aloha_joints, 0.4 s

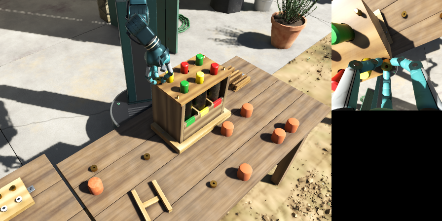R joints 9 43 75 39 -101 121, 612 -13 295, 0 1 -100, -45 -89 -1, 22, tips 0 -20 151, 16 10 151, -17 10 151. Torso joints 743. Base. Camera 1495 -174 1037, -68 15 -72, 22 98 0
[0.155, 0.749, 1.315, 0.681, -1.757, 2.118, 0.15, 0.000, -0.020, 0.151, 0.016, 0.010, 0.151, -0.017, 0.010, 0.151, 0.743, 0.000, 0.000, 0.000]

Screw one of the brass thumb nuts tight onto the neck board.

[0.140, 0.715, 1.388, 0.600, -1.688, 2.279, 0.05, 0.000, -0.016, 0.149, 0.011, 0.007, 0.148, -0.011, 0.006, 0.148, 0.743, 0.000, 0.000, 0.000]
